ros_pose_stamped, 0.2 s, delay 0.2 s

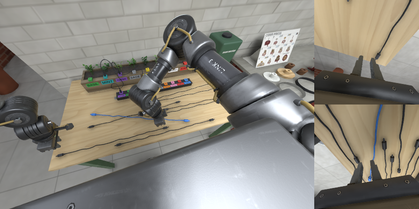R 368 -138 55, 2 -33 -95, 99 -11 5, 22. L 405 427 70, 5 31 -95, -100 -2 -6, 22. Base. Camera 117 -21 633, 53 -17 -83, -31 -95 0
right_pose: {position: {x: 0.3675, y: -0.1384, z: 0.0548}, orientation: {x: 0.738, y: 0.654, z: -0.104, w: 0.129}}
right_gripper: {position: 0.0221}
left_pose: {position: {x: 0.4051, y: 0.4270, z: 0.0701}, orientation: {x: -0.709, y: 0.687, z: 0.090, w: 0.132}}
left_gripper: {position: 0.0220}
base: {forward: 0.0000, left: 0.0000, turn_left: 0.000}

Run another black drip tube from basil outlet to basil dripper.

right_pose: {position: {x: 0.3377, y: -0.1383, z: 0.0420}, orientation: {x: 0.709, y: 0.673, z: -0.153, w: 0.149}}
left_pose: {position: {x: 0.3643, y: 0.4408, z: 0.0430}, orientation: {x: -0.675, y: 0.706, z: 0.147, w: 0.157}}
